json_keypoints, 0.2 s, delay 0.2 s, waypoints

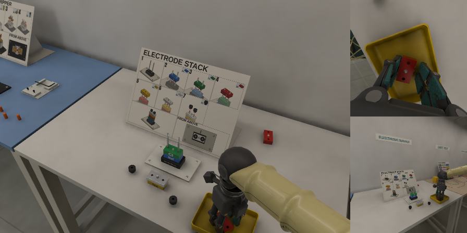R 627 -245 22, 0 0 -100, 86 -51 0, 45. Base. Camera 200 -351 744, 65 41 -64, 54 -84 1
{"arm": {"points": [626.6, -245.5, 142.2, 598.4, -228.5, 22.3, 654.9, -261.6, 22.1]}, "base": [0.0, 0.0, 0.000]}

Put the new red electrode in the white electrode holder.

{"arm": {"points": [629.3, -249.1, 182.1, 600.7, -232.4, 62.2, 657.1, -265.6, 62.0]}, "base": [0.1, 0.0, 0.000]}
